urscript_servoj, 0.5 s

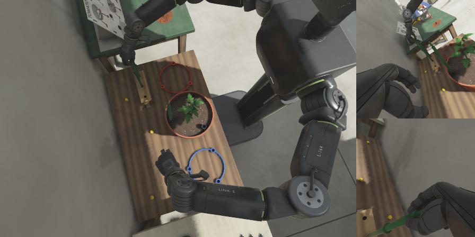R joints 67 49 -74 67 92 -47 -25, 640 -299 369, 0 0 -100, 82 58 0, 7, tips 13 28 104, 20 47 105, 5 50 105, -8 35 48, -18 34 43. L joints 110 47 -115 75 -42 63 119, 582 231 540, 0 0 -100, -26 97 0, 32, tips 13 -17 104, 20 -61 105, 6 -62 106, -8 -34 55, -18 -33 50. Torso joints 831. Base. Camera 561 260 1267, -6 -23 -97, -96 29 -1
servoj([1.1733, 0.8466, -1.2991, 1.1624, 1.6001, -0.8277, -0.4359]) # right
rq_move(231) # right
set_thumb([0.013, 0.028, 0.104]) # right
set_index([0.020, 0.047, 0.105]) # right
set_middle([0.005, 0.050, 0.105]) # right
set_ring([-0.008, 0.035, 0.048]) # right
set_little([-0.018, 0.034, 0.043]) # right
servoj([1.9273, 0.8281, -2.0081, 1.3052, -0.7405, 1.1020, 2.0790]) # left
rq_move(154) # left
set_thumb([0.013, -0.017, 0.104]) # left
set_index([0.020, -0.061, 0.105]) # left
set_middle([0.006, -0.062, 0.106]) # left
set_ring([-0.008, -0.034, 0.055]) # left
set_little([-0.018, -0.033, 0.050]) # left
set_torso([0.831])
set_base([0.000, 0.000, 0.0000])

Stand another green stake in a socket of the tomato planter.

servoj([1.3687, 0.8236, -1.2787, 1.3846, 1.5390, -1.0439, -0.2271]) # right
rq_move(255) # right
set_thumb([0.014, 0.039, 0.101]) # right
set_index([0.019, 0.041, 0.103]) # right
set_middle([0.005, 0.044, 0.103]) # right
set_ring([-0.009, 0.036, 0.047]) # right
set_little([-0.018, 0.035, 0.042]) # right
servoj([1.9272, 0.8278, -2.0079, 1.3042, -0.7404, 1.1023, 2.0787]) # left
set_thumb([0.013, -0.016, 0.104]) # left
set_base([0.000, 0.000, 0.0002])
